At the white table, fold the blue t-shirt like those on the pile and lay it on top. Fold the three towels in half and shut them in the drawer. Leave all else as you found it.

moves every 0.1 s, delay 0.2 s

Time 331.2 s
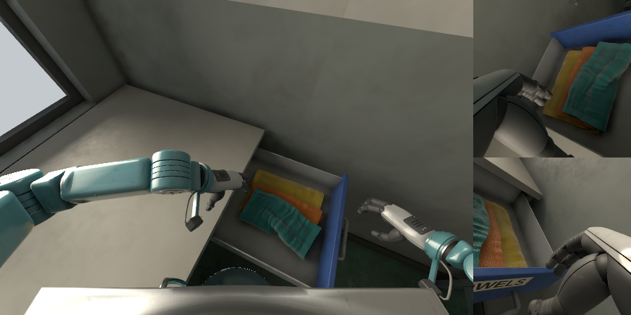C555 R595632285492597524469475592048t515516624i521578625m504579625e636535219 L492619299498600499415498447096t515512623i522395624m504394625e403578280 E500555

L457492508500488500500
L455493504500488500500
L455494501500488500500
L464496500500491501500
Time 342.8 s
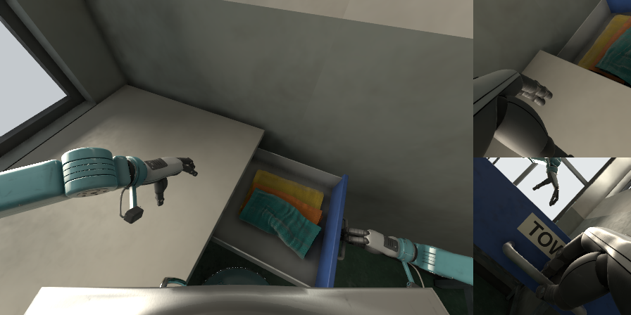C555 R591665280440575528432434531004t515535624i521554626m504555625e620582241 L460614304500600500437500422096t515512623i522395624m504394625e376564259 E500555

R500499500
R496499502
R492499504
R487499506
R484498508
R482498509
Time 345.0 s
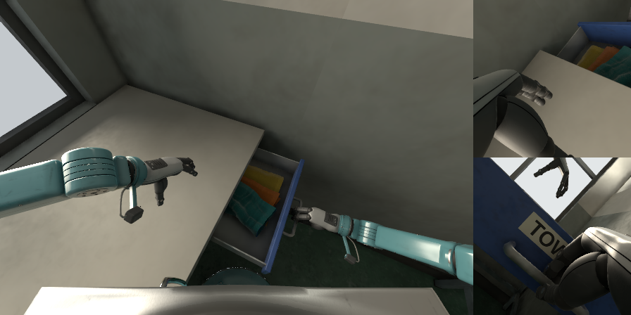C555 R552665299440575528432434532001t515535624i521550624m504552623e615585248 L460614304500600500437500422096t515512623i522395624m504394625e376564259 E500555

R469497513
R470497513
R471497512
R472497512
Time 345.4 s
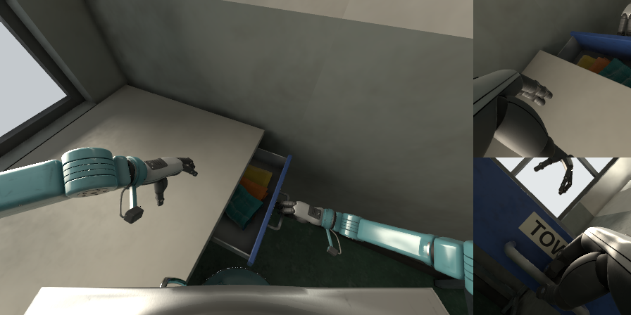C555 R540665304440575528432434532000t515535624i521550624m504552623e611588251 L460614304500600500437500422096t515512623i522395624m504394625e376564259 E500555

R472497511
R473496511
R474496510
R475496510
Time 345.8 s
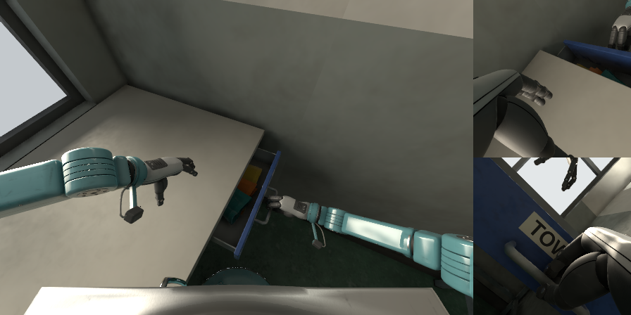C555 R530665309440575528432434532000t515535624i521550624m504551623e605592254 L460614304500600500437500422096t515512623i522395624m504394625e376564259 E500555

R476497509
R478496508
R480496507
R481496507
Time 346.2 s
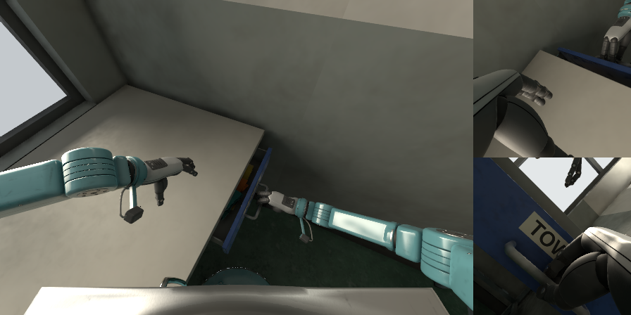C555 R521666313440575528432434532000t514536624i521550624m504551623e600594258 L460614304500600500437500422096t515512623i522395624m504394625e376564259 E500555

R483496506
R485496505
R488496503
hold
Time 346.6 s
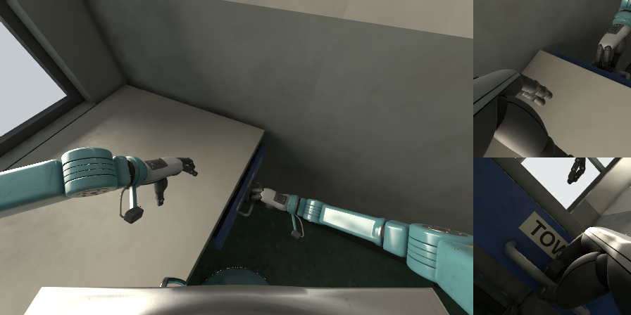C555 R515666316440575528432434532000t514536624i521550624m504551623e596596260 L460614304500600500437500422096t515512623i522395624m504394625e376564259 E500555

R495496500
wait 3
R494496500
R493496501
R492496502
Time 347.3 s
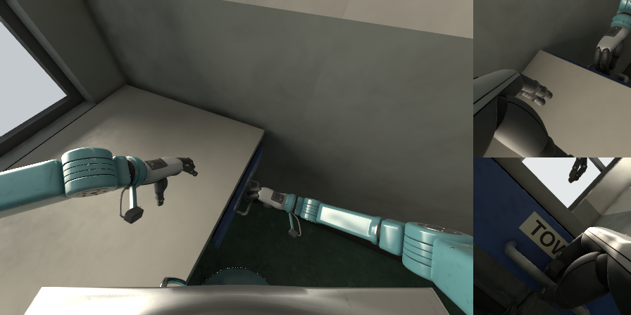C555 R514666316440575528432434532000t514536624i521550624m504551623e594596261 L460614304500600500437500422096t515512623i522395624m504394625e376564259 E500555

R491496502
R491496502
R492496502
R492496501
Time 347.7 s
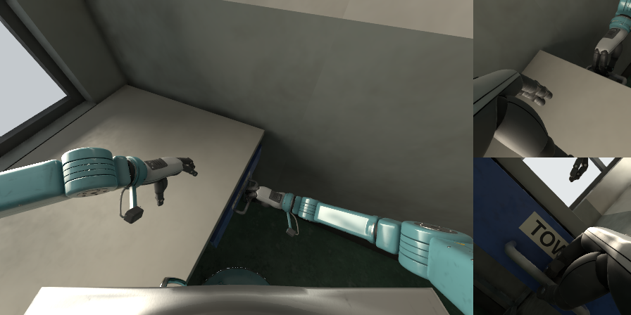C555 R512666317440575528432434532000t514536624i521550624m504551623e593596262 L460614304500600500437500422096t515512623i522395624m504394625e376564259 E500555

R492496501
R492496502
R491496502
R492496501
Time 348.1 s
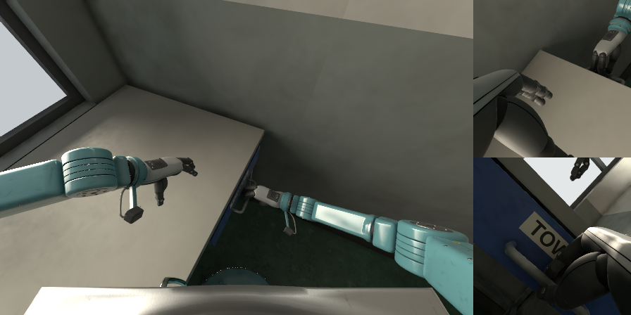C555 R510665318440575528432434532000t514535624i521550624m504551623e592597262 L460614304500600500437500422096t515512623i522395624m504394625e376564259 E500555

R492496501
R492496501
R492496501
R493496501
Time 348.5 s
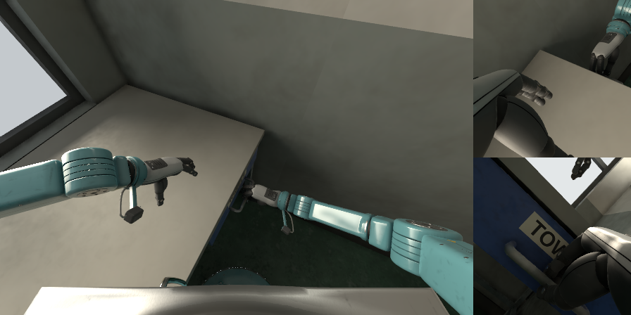C555 R508665319440575528432434532000t514536624i521550624m504551623e590597263 L460614304500600500437500422096t515512623i522395624m504394625e376564259 E500555

R494496500
R494496500
R492496501
R491496502
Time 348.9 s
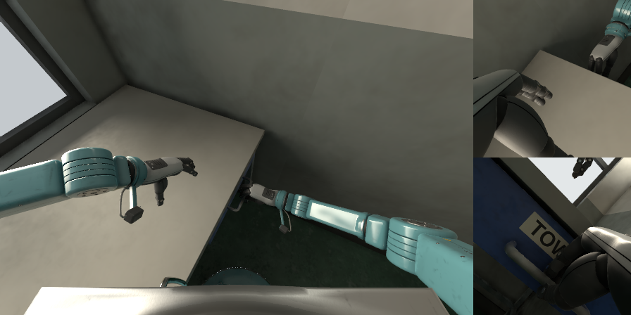C555 R506666320440575528432434532000t514536624i521550624m504552623e589597264 L460614304500600500437500422096t515512623i522395624m504394625e376564259 E500555

R491496502
R492495502i500494497
R500499500500500500500
hold
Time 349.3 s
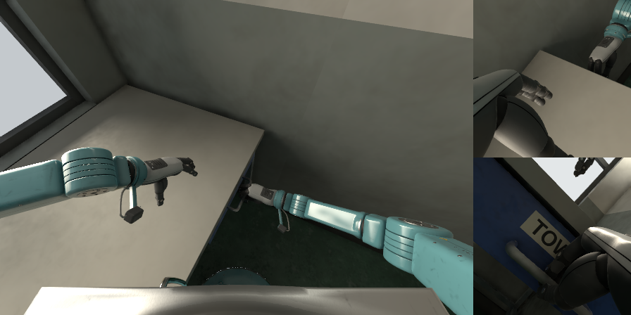C555 R505666320441575528432434532000t514536624i520546623m504550622e587598264 L460614304500600500437500422096t515512623i522395624m504394625e376564259 E500555

Ri499493497m500499500
hold
hold
Ri498491496
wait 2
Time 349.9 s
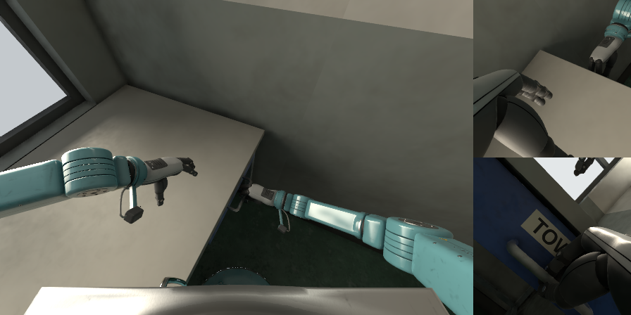C555 R506667320441576528431435532000t515538624i521548623m504549622e587598264 L460614304500600500437500422096t515512623i522395624m504394625e376564259 E500555

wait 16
Rt502517493
hold
hold
Rt501510497i501494498
Rt500502500i500499500
Rt500499500i500501500m500501500
Rt500499500i499502500m500502500
Rt500500499i499503500m500503500
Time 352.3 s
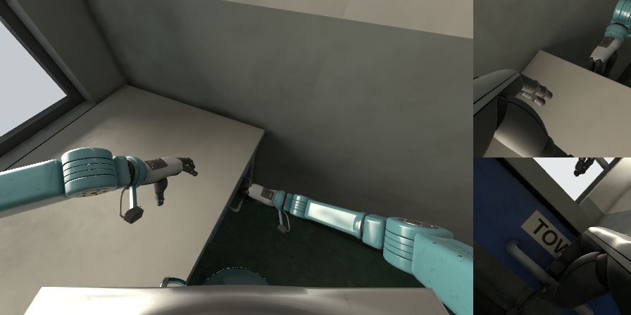C555 R506666320441576528432434532000t513536624i519548624m504549622e587598264 L460614304500600500437500422096t515512623i522395624m504394625e376564259 E500555

R500500500t500500499i499503500m500504500
Rt501495499i500511500m500510501
Rt501487499i501517501m500514502
Rt502479500i502521502m500519503
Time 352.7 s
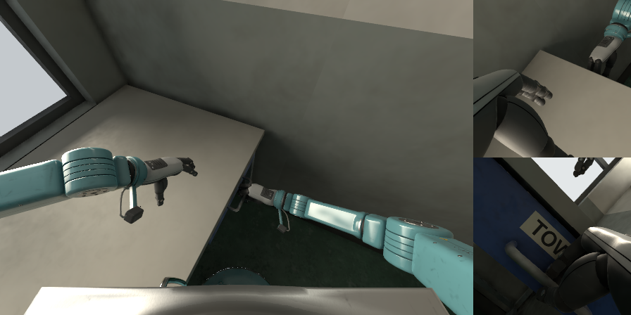C555 R506666320440575528432434532004t514533624i518551624m504552622e587598264 L460614304500600500437500422096t515512623i522395624m504394625e376564259 E500555

Rt501482500i502521501m500520502
Rt500490501m500516501
Ri501508500m500515501
Rm499515501
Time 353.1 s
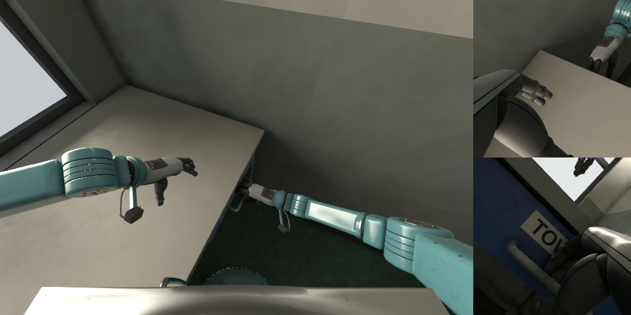C555 R506666320441576528431435532043t515514624i520575625m504569624e588598264 L460614304500600500437500422096t515512623i522395624m504394625e376564259 E500555

Rt500501500i501503501m499516501
Ri501503501m499516502
Rm499516502
Ri500503500m499516501
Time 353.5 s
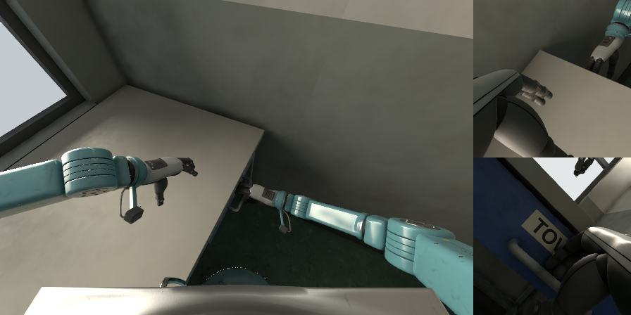C555 R507667320441576528431435532049t515513624i521579625m504575624e588598264 L460614304500600500437500422096t515512623i522395624m504394625e376564259 E500555

Rm499517501
Rm500517501
Rm500517501
Rm500518501
R494496502
R494495502m499518501
R495494501i500500499m499518500
R496492501i500499500
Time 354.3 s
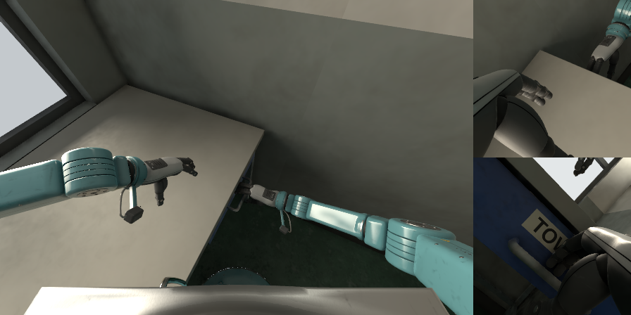C555 R507667320441576528432435532052t515513624i521582626m504578625e588598264 L460614304500600500437500422096t515512623i522395624m504394625e376564259 E500555

R498491500
R501489499i500499500m500515500
R504487497
R510484494m500508500
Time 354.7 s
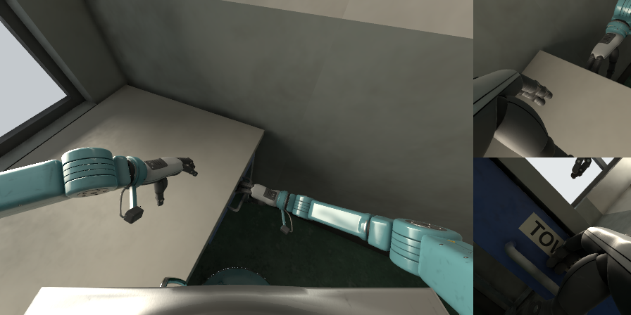C555 R508665319441575528432434532054t515513624i521581625m504584625e590597263 L460614304500600500437500422096t515512623i522395624m504394625e376564259 E500555

R520480490m500503500
R530477486m500499500
R536476484m500491500
R536475483m500488500
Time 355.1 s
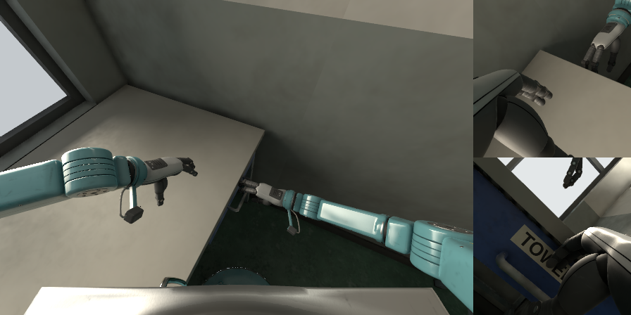C555 R513658317440575528432434532059t515513624i521580625m504594626e599593261 L460614304500600500437500422096t515512623i522395624m504394625e376564259 E500555

R534476484m500490499
R531479486
R525483488
R517488492m500499500
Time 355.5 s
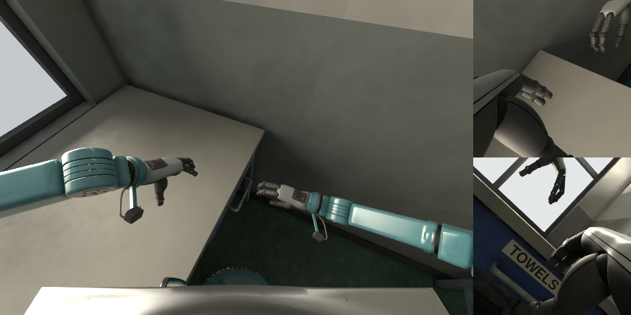C555 R528648310441576528431435532053t515513624i521580625m504583626e615583253 L460614304500600500437500422096t515512623i522395624m504394625e376564259 E500555

R508494496
hold
hold
hold
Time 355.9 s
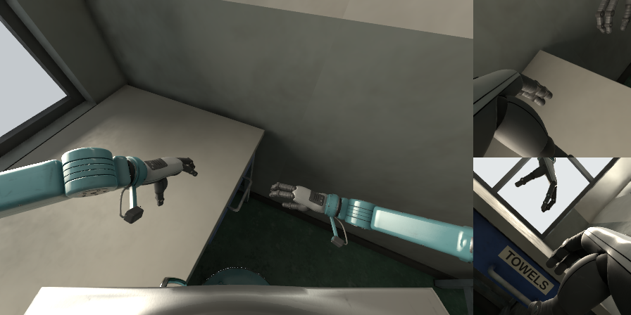C555 R536642306441576528432434532052t515513624i521580625m504581625e621577249 L460614304500600500437500422096t515512623i522395624m504394625e376564259 E500555

hold
hold
hold
hold
